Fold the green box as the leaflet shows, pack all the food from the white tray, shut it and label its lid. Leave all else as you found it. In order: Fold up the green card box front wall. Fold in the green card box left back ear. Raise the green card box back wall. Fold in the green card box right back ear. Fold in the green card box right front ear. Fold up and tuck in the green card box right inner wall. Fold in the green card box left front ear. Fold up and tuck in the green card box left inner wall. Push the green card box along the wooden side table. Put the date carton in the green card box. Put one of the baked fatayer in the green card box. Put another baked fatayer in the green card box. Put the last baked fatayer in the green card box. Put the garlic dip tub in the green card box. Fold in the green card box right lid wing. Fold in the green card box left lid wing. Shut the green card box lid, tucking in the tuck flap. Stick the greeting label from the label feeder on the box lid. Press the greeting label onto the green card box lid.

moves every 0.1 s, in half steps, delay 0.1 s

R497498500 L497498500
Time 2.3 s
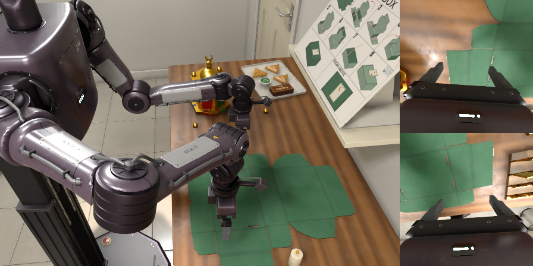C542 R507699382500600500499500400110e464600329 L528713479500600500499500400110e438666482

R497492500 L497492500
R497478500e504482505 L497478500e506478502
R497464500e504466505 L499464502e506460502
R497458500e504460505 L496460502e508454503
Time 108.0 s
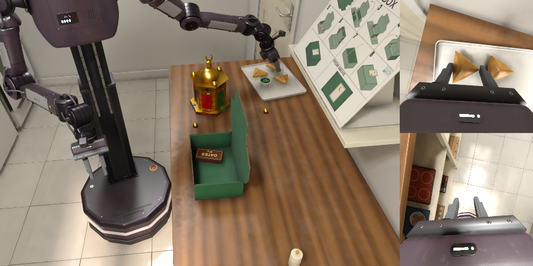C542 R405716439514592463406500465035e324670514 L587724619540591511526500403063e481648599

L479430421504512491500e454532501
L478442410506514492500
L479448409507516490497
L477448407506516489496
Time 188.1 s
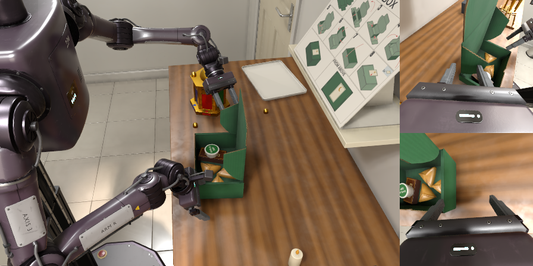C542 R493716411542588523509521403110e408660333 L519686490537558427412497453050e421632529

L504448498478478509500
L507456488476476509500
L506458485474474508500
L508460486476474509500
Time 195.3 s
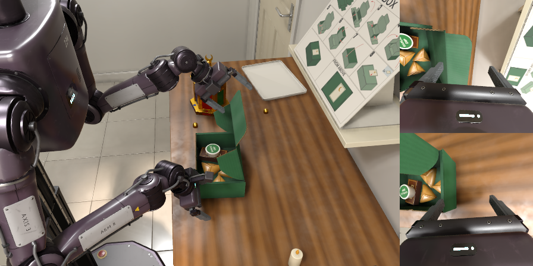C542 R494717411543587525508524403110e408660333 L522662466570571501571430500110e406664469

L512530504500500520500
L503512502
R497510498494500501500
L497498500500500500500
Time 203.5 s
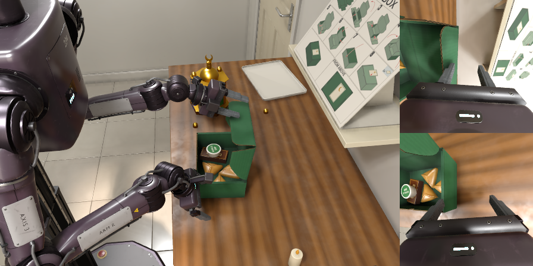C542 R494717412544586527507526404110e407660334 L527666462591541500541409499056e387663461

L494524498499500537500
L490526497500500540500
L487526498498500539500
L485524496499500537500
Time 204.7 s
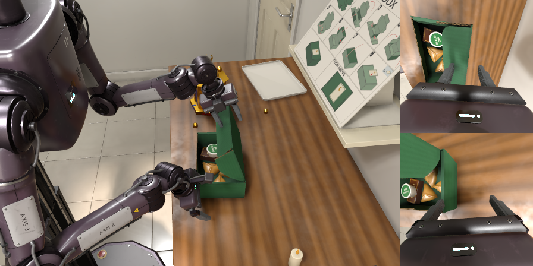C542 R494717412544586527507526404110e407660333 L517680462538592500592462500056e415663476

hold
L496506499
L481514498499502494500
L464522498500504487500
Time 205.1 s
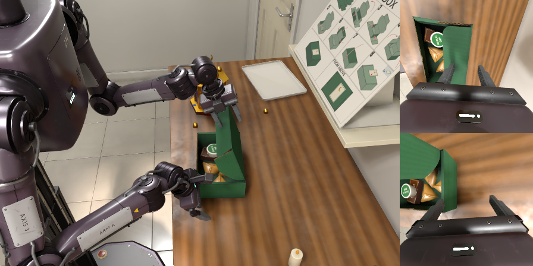C542 R494717412544586527507526404110e407660333 L516681462538592500592462499056e415663477

L454530498499502484500
L454532498499500482500
L456534499499500479500
L457534500500500477500e395488443
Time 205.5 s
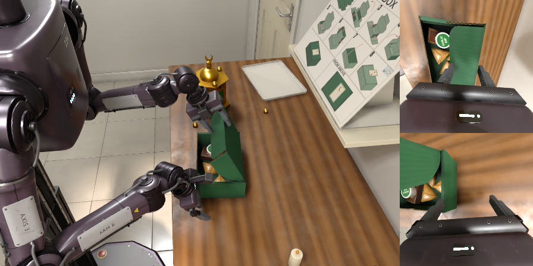C542 R494717412544586526507526404110e407660333 L507687462549587499587451498056e399664474

L460540500500500480500e403480436
L466544502499500482500e417474434
L472550501500500487500
L476554502500500493500e457482487
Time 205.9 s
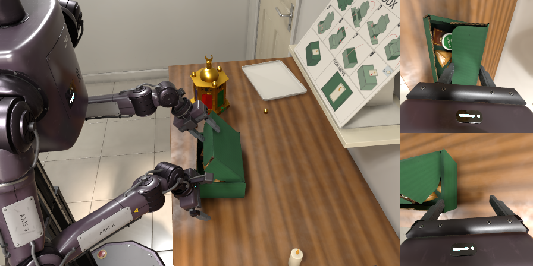C542 R494717411544586526507526404110e407660334 L500695462562579499579438498057e378660461

L482558501e474492515
R498506499 L482558501500500503500e486496515
R498496496 L470546503499500514497e494500508
R497484490 L459532501499500524500e500502510
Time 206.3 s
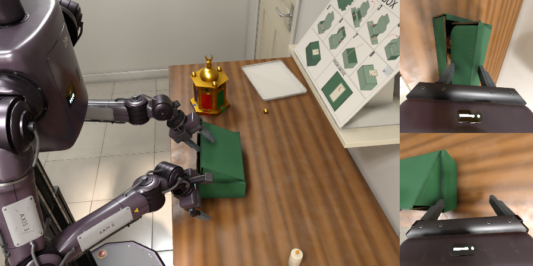C542 R494717411543586526507526404110e407660334 L496707462562579499579438498057e372658461

R499466482 L457530500500500530500e509506514
R497456478 L463534499501500531500e520508517
R496470485 L476534502501500521500e522508511
L487530500500500513500
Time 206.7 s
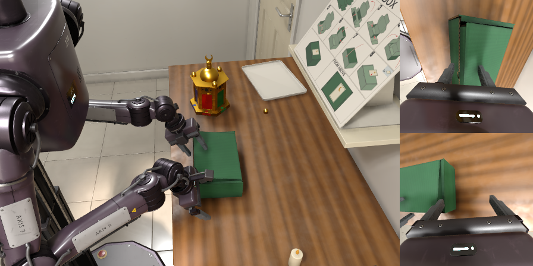C542 R494710407543587525508524403110e405660333 L488714462544590499590456498057e373659463

R500498500 L493520502
L497508500
hold
hold
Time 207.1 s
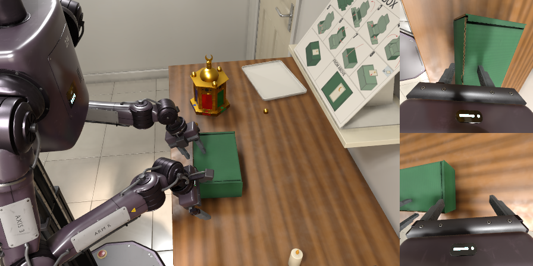C542 R494710407543587525507524403110e404660333 L487717462541591499591459498054e375660464

hold
L499498502500500500503
hold
hold
L498500499
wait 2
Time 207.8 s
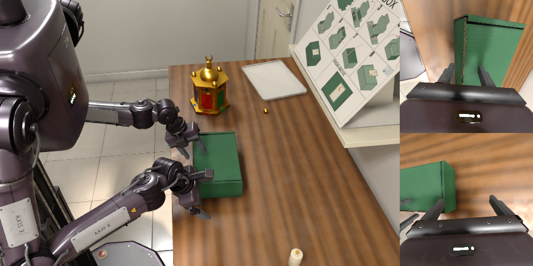C542 R494710407543587525507524403110e404660333 L487717462541591499591459498057e375660464

R496500502
R495500504 L498498499
hold
hold
hold
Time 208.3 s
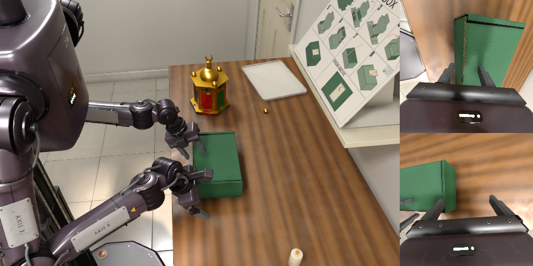C542 R494710408543587525507524403110e404660333 L487717462541591499591459498057e375660464

R504462485494494495500 L497468508504510501500
R511430468489488492460 L498442513509520502483
R528444456484482488460 L502450517512528501500
R546472449479478484460 L511472518513530500500
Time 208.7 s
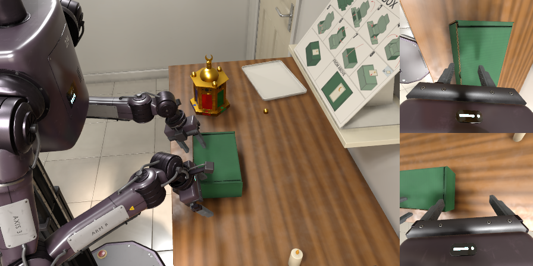C542 R496700403545586523515518403110e404660332 L487710464540592499591460487057e375660467

R555482444479476481460 L517484520513532500500
R555486444479476481471 L518490519512532501500
R553486447478476483500 L518490516512530501500
R549486449478476483500 L515492516513530502500
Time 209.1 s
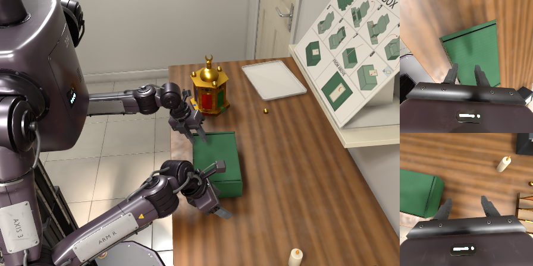C542 R508697391553583518533499406066e409658326 L491706468539592498585463462040e378661467

R547488451478476483500 L516492519514532501500
R547490451478476483500 L514492521513532500500
R548492453479476481500 L517492518512530501500
R546496452479476481500 L518494516512530501500
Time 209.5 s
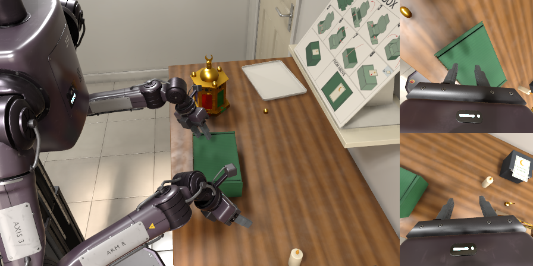C542 R520695380561578514549478416061e416652317 L495705472538592498573469439040e383662467

R546496452479476481500 L518494519513532500500
R546496452479476481500 L517494518514532501500
R545498454478476483500 L517494518513530502500
R547496455478478483500 L518496519512530501500
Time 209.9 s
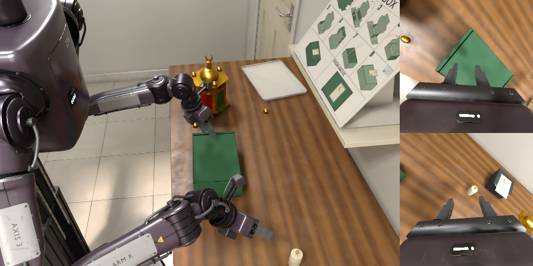C542 R531694369568572514559457431061e421645309 L500703475537593499556477420040e389664467

R545498454479478481500 L520498517512530501500
R543500453479476481500 L520498517512530501500
R542504451478476483500 L520498517513532500500
R542508451479476484500 L521500516514532501500
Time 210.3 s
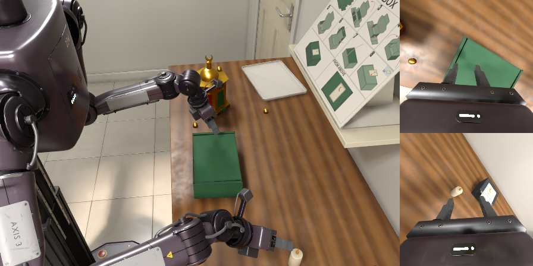C542 R541695358575565516563439451061e425639304 L505703479536593499536485408040e396664467

R540512450479476484500 L520498517514532501500
R539514449479476481500 L521498519512530501500
R537516448479476481500 L521500519512530501500
R538516446478476483500 L521498516512528501500
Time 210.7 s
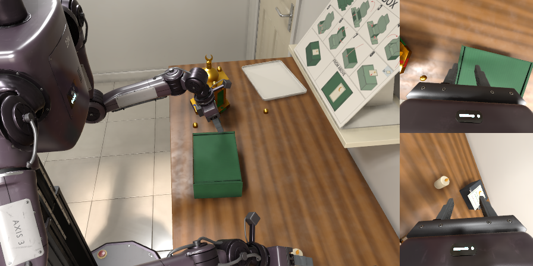C542 R551698346579558520561425474061e428636303 L510703483534594500512496401040e403664470

R543516447478478483500 L512498511507518500500
R544520448480478483500
R550526457482480484500
R553528470484484488500
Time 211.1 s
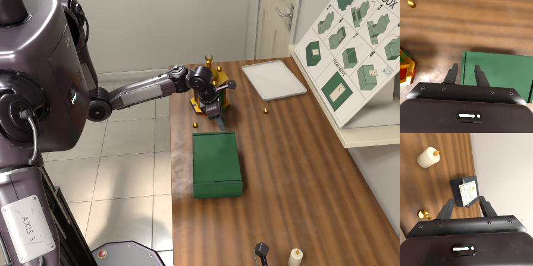C542 R561703334582551526553415497061e434635305 L512703484534594501501500400040e406664472

R534516488492492494500 L499500502
hold
hold
hold
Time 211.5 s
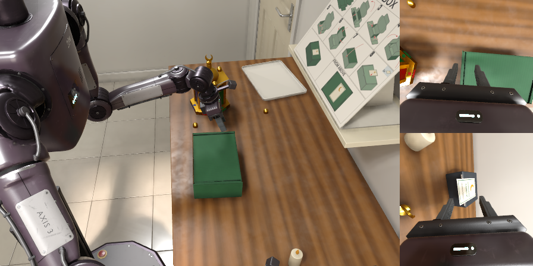C542 R568706332583549528550413505061e442637310 L513703485534594501501500400040e406664472

hold
hold
R519512512
R536524519500498500500
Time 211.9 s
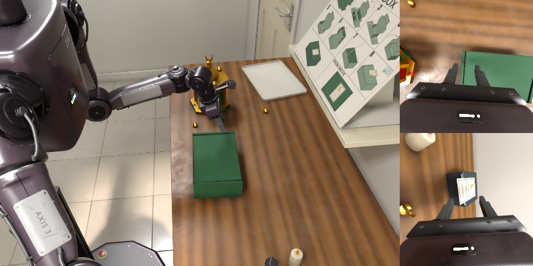C542 R568707331583549527550413505061e442637310 L512703484534594501501500400040e406664472

R536522522
R528514513
R514506508
hold
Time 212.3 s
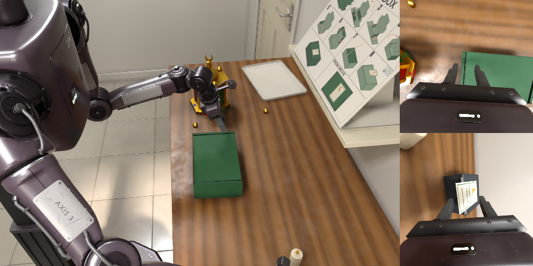C542 R576712335582549528550413505061e451638321 L513703485534594501501500400040e406664472

hold
R494496501500500500460
R496498502500500500460
R498498503500500500460
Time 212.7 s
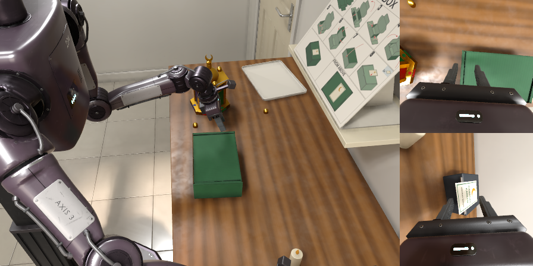C542 R576712335583549528550413505061e452638322 L512703484534594501501500400040e406664472

hold
R496496502498500499460
R496496502498500499460
hold
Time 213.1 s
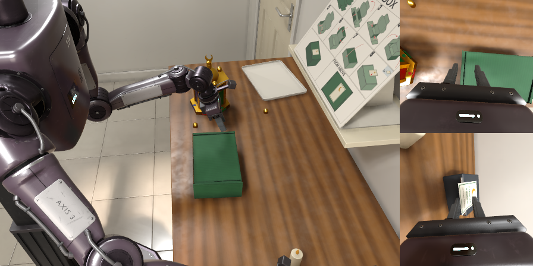C542 R576712335583549528549413505021e452638322 L512703484534594501501500400040e406664472

hold
hold
hold
hold
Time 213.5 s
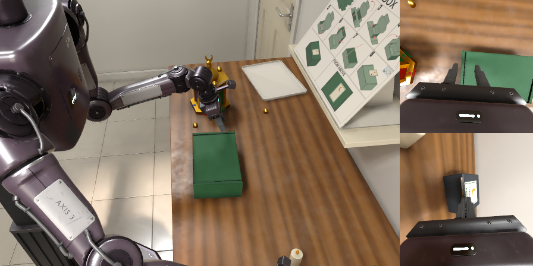C542 R576712335583549528549413506000e452638322 L512703484534594501501500400040e406664472

hold
hold
hold
R496494502
hold
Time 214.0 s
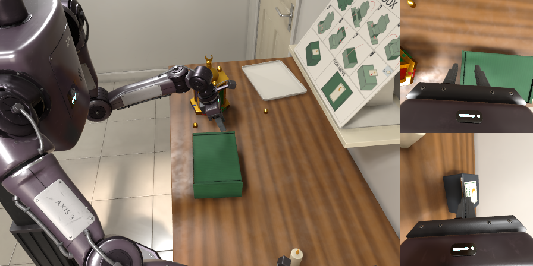C542 R576712335583549528549413505000e452638322 L512703484534594501501500400040e406664472

hold
hold
R482462501
R466426502
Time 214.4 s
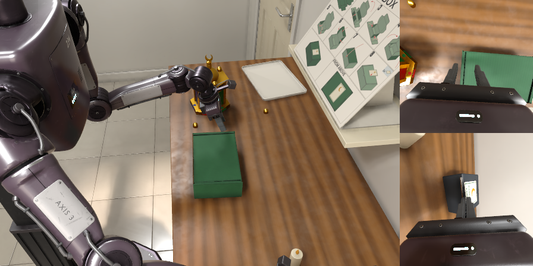C542 R576711335583549528549413505000e452638321 L512703484534594501501500400040e406664472

R454410508500500500500
R449410521
R447418540500502500500
R447434560e465476463
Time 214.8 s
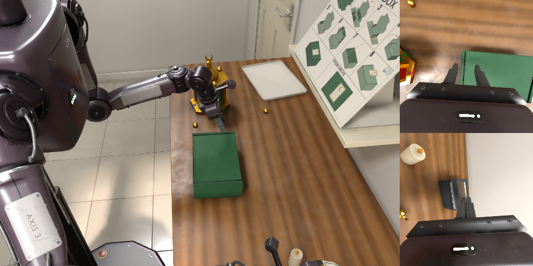C542 R565692338583549527550413505000e439633305 L512703484534594501501500400040e406664472

R446460577e476488479
R445482586500502500500e482504494
R442496589
R444500591501502498500
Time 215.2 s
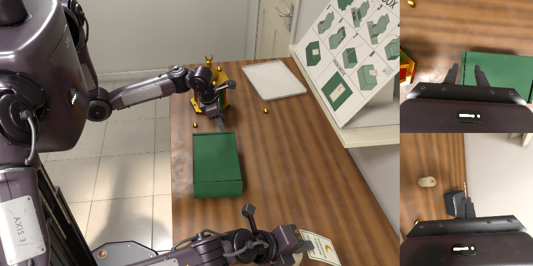C542 R554685355583549526550414505000e432630300 L512703485534594501501500400040e407664472

R444504591
R444502591
R444504591500502500500
R445504589
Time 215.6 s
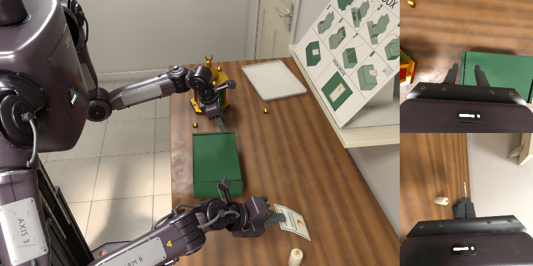C542 R542685374584549525550413504000e429636303 L512703484534594501501500400040e407664472

R444504591500502500500
R444502591
R444502591
R445504589500502500500
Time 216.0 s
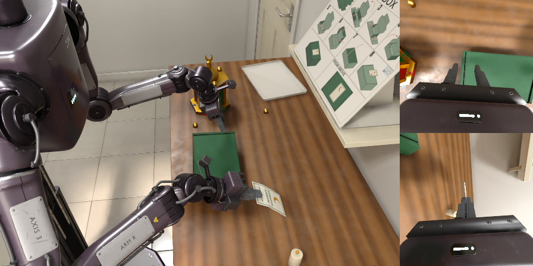C542 R530687394584549524550413503000e428644310 L512703485534594501501500400040e407664472

R445504589
R444504588500502500500
R444502588
R444502588500504497500
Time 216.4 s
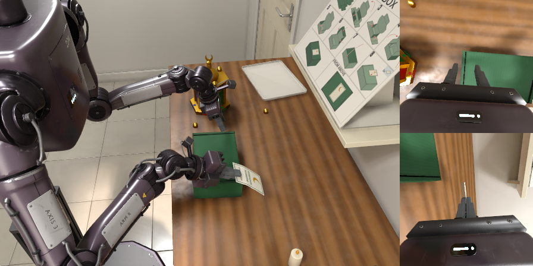C542 R517688414584550523550414502000e429653324 L512703485534594501501500400040e407664472

R445502589
R445502589500502500500e507522590
R445504586
R446504585500502500500
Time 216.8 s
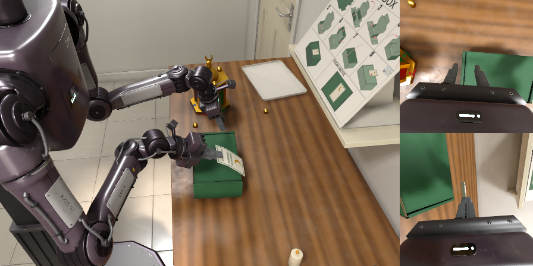C542 R506689434585549522550413501000e430659343 L512703485534594500501500400040e407664472

R447504580500504500500
R452502569
R473500539
R490498510
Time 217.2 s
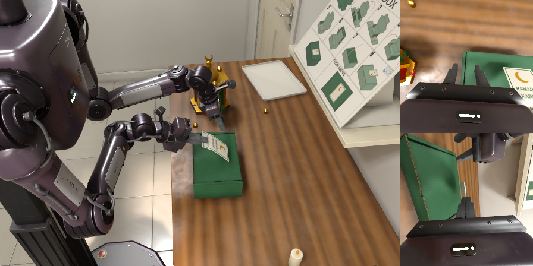C542 R495689451585549520550413501000e427662362 L512703485534594500501500400040e407664472

hold
hold
hold
hold
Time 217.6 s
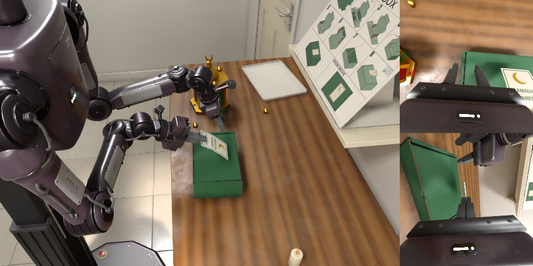C542 R495689451585549520550413501000e427662364 L512703485534594500501500400040e407664472

R498500499
R499502494
hold
hold
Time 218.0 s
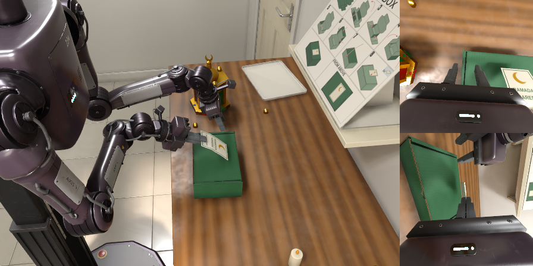C542 R495690451585549520550413501000e427662363 L512703485534594500501500400040e407664472

hold
hold
R495522496
R492544494
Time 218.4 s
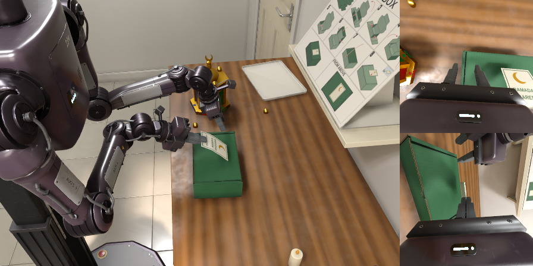C542 R495690451585549520550413501000e427662363 L512703485534594500501500400040e407664472

R492552491
R495550494
R497548498e500500500
R498540499
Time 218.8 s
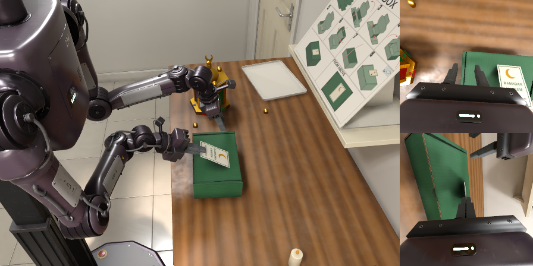C542 R494702450585549520550413501000e424663362 L512703485534594500501500400040e407664472

R498530499
R497524498
R497512498
hold
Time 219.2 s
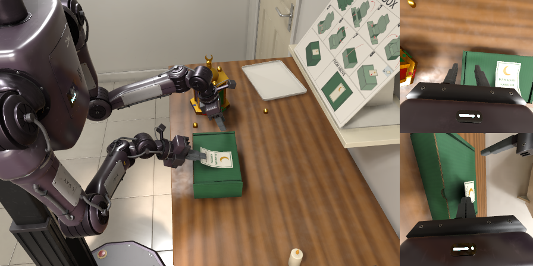C542 R494709450585549520550413501000e424663363 L512703485534594500501500400040e407664472

hold
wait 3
R500498497
hold
hold
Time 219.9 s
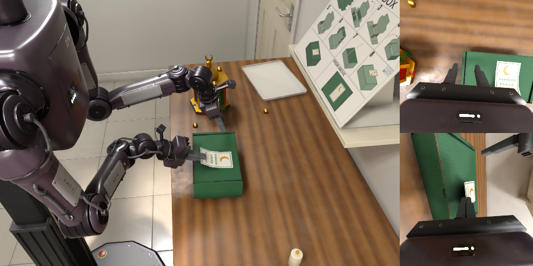C542 R494709450585549520550413501000e424663363 L512703485534594500501500400040e407664472

R498496496
R498496496500500500508
hold
hold
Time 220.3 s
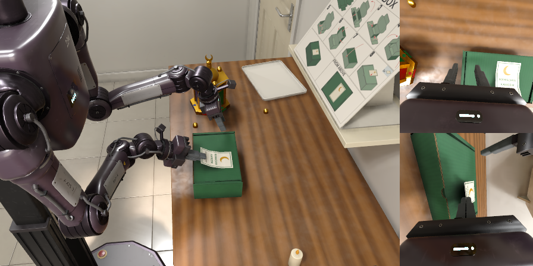C542 R494709450585549520550413501000e424663363 L512703485534594500501500400040e407664472

hold
hold
R500498497
hold
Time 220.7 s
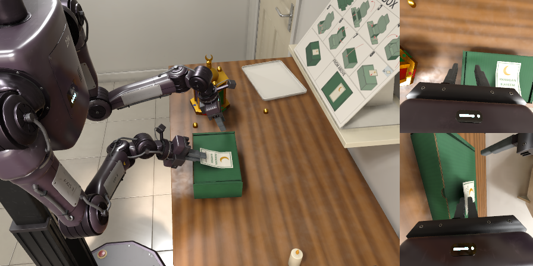C542 R494709450585549520550413501006e424663362 L512703485534594500501500400040e407664472

hold
R494496498 L499496492
R481496496 L501492458
R466496492 L506490422
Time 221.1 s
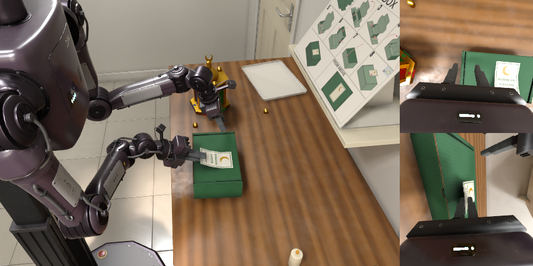C542 R494708450585549520550413501006e424663362 L512703483534594500501500400040e407664472

R459494491 L508490406
R457492490 L510494404
R448480486500492500500 L513506407
R439472478500484500500 L512518414
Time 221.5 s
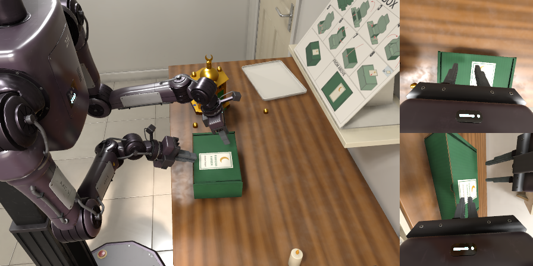C542 R485707448585549521550413501006e420663361 L515702463534594501501500400040e408664476

R442472461500482500500e501496426 L509534439
R454476445501482498500e508488413 L503542467
R467482435501482498500e511480403 L500528487
R474486435500484500500e511472406
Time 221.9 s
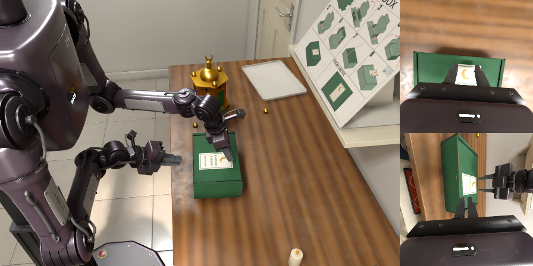C542 R473701439581549533549413508006e419662345 L517710452534594501501500400040e412663480

R483490460500490500500
R492496487
hold
R500500503
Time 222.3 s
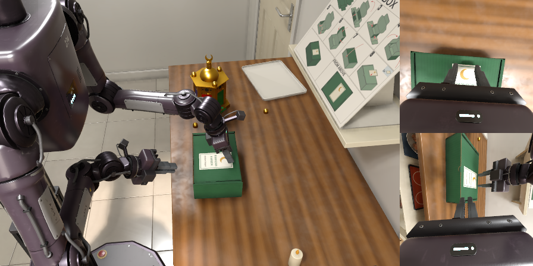C542 R471700431578549538549414511006e421658331 L517710452534594501501500400040e412663480

hold
hold
R497500500
R497502500
